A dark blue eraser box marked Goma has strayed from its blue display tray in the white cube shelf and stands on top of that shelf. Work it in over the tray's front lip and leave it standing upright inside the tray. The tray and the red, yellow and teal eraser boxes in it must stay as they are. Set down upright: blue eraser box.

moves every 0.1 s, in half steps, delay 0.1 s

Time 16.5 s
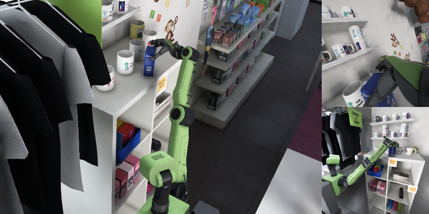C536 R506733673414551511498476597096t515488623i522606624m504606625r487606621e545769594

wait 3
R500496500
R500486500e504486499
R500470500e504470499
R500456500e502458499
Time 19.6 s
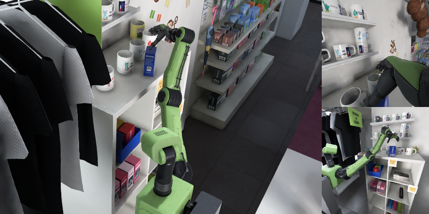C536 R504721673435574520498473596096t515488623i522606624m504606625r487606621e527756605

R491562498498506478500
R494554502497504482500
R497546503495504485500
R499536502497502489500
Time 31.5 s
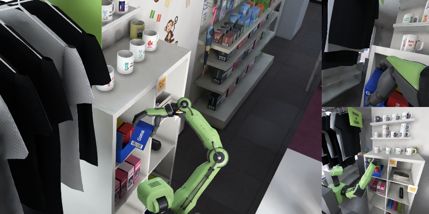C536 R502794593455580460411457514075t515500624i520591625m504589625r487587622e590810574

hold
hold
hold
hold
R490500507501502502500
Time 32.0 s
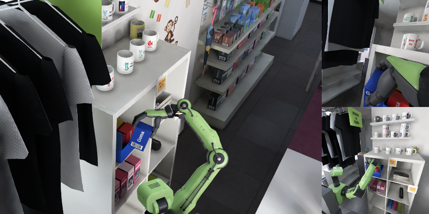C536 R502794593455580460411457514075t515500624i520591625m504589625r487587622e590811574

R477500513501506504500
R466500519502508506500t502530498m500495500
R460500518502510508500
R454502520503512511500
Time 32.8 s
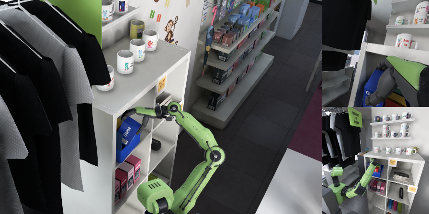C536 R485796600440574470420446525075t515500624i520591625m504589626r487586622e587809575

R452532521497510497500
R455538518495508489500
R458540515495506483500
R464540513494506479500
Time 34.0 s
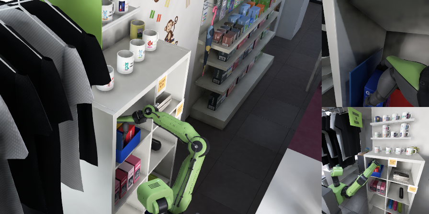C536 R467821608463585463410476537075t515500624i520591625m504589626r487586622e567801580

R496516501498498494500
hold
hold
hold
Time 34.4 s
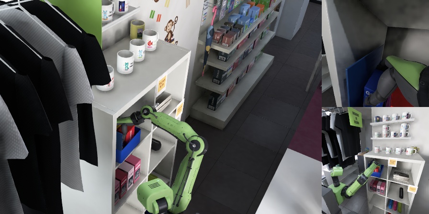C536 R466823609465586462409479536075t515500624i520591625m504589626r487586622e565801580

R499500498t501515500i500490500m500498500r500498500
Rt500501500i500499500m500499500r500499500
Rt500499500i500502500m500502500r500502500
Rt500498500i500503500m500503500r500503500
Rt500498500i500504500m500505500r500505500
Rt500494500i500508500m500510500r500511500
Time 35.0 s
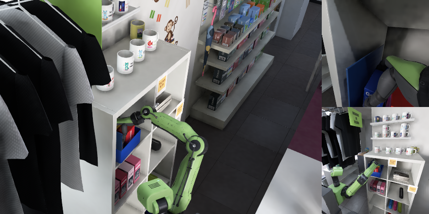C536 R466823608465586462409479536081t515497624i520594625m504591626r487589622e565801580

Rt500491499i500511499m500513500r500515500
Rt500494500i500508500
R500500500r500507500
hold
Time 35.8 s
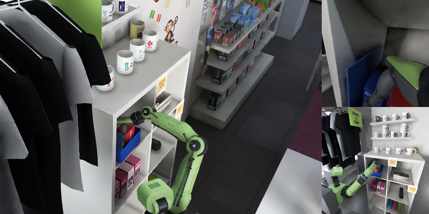C536 R466823609465586462409479536096t515490623i520603625m504605626r487606622e565801580

R509468502503504503500
R514460504505502503500
R522454504506500505500
R533450505504498505500
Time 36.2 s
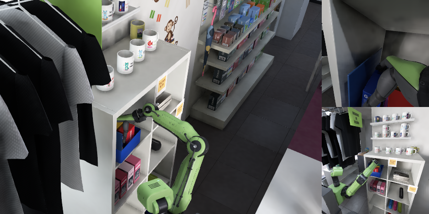C536 R469816609463586465410476537096t515490623i520603625m504605626r487606622e567799578

R547450503503496503500
R560452497501490504500
R567458488499488502500i501501500
R575462480499486502500
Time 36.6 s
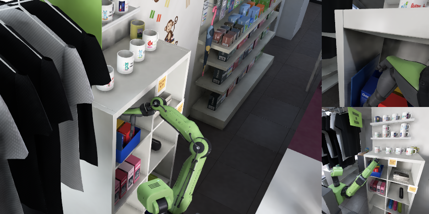C536 R479806609462585464409473532096t515490623i520603625m504605626r487606622e572801577

R574466474498484501500
R571472472498486501500
R563476473498488501500
R556480477498490501500
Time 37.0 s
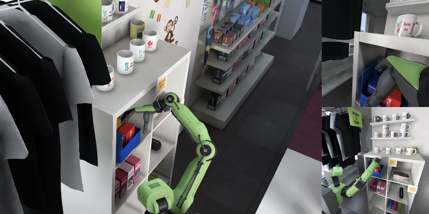C536 R495799604464584460407472523096t515489623i521604625m504605626r487606622e579804576

R548484479500492500500
R540488482500492500500
R530492487
hold
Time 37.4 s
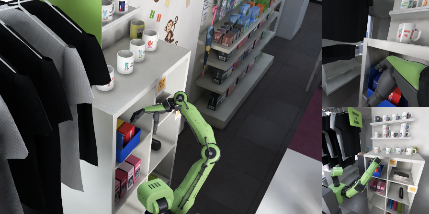C536 R504795600466584457406471518096t515490623i521604625m504605626r487606622e582806575

hold
hold
hold
R501500498500500500500
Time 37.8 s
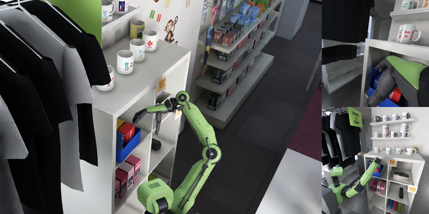C536 R505795600467584457406472517096t515490623i521604625m504605626r487606622e582806575

hold
R500500500
hold
hold
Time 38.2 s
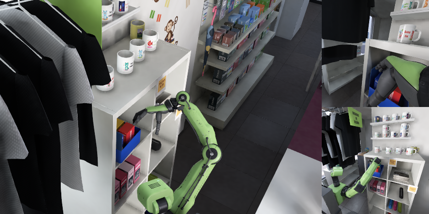C536 R505795600467584457406472517096t515490623i521604625m504605626r487606622e582806575

hold
hold
hold
hold
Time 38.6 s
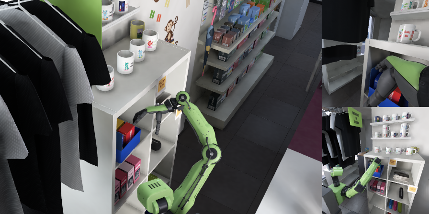C536 R505795600467584457406472517096t515490623i521604625m504605626r487606622e582806575

hold
hold
hold
hold
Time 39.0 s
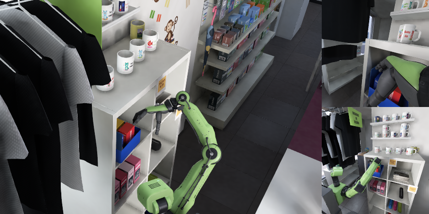C536 R505795600467584457406472517096t515490623i521604625m504605626r487606622e582806575

done
